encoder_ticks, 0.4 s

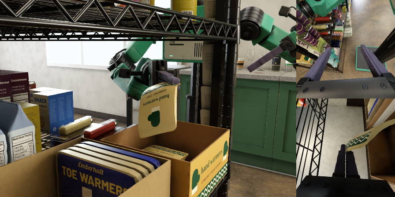R joints 47 12 -67 71 -72 -5 31, 588 172 211, 68 74 -3, -5 1 -100, 2. L joints -43 46 59 118 -62 102 -77, 266 263 231, 16 -77 -62, -98 -17 -4, 80. Torso joints 763. Camera 1105 438 291, -83 -53 -19, -54 84 1
2580,2187,1290,2859,1233,1996,2401,2,1564,2569,2723,3393,1345,3206,1172,80,763

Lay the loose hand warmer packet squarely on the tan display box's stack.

2750,2223,1013,2843,1571,1940,2451,3,1564,2568,2722,3393,1345,3207,1170,80,764
